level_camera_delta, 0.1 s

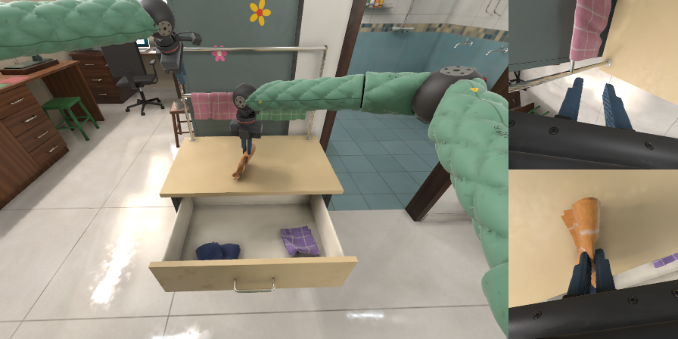R -27 456 664, 0 100 -1, 98 0 -18, 8. L -254 212 774, -2 83 56, 2 56 -83, 28. Base. Head 0 39. Camera 1361, 0 64 77, 100 0 0

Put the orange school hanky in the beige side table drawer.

R502486490500515500498 L500500500 B500500500
